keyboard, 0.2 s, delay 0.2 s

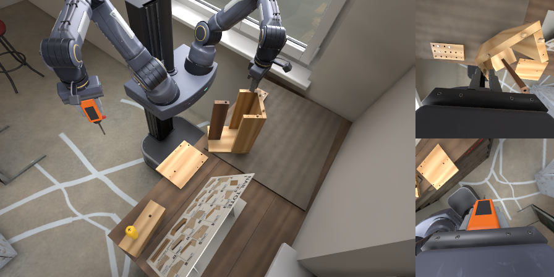R -328 616 478, 0 100 0, -92 0 -38, 42. L 249 649 670, 0 100 0, -56 0 -83, 18. Base. Camera 970, 8 84 53, 100 -9 0

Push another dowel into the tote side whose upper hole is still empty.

R> x10 L> d3 r9 w4
